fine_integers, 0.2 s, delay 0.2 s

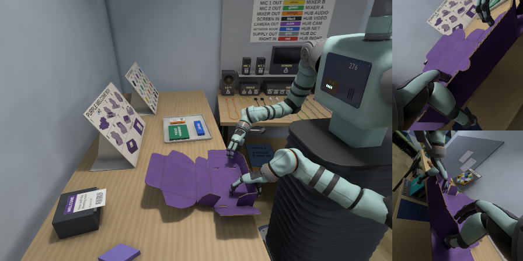R 377 -121 45, 26 27 -93, 63 68 37, 38, tips 13 14 104, 18 64 105, 3 64 105. L 378 65 8, 13 -2 -99, -98 18 -13, 81, tips 13 5 103, 18 -89 104, 3 -89 106. Base. Camera 601 625 590, -8 -87 -48, -100 10 -2
37688,-12095,4511,10855,27462,5342,3754,1284,1355,10403,1791,6354,10520,347,6383,10484,37807,6534,809,-19533,23466,-1521,8060,1345,538,10322,1793,-8902,10427,332,-8908,10560,0,0,0

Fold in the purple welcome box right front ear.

40326,-8826,4073,6114,30208,3129,3582,1280,1535,10504,1762,6269,10573,345,6382,10487,37649,6566,297,-19646,23614,-1281,7170,1245,988,10322,1806,-8899,10429,426,-7779,10664,3,-8,3
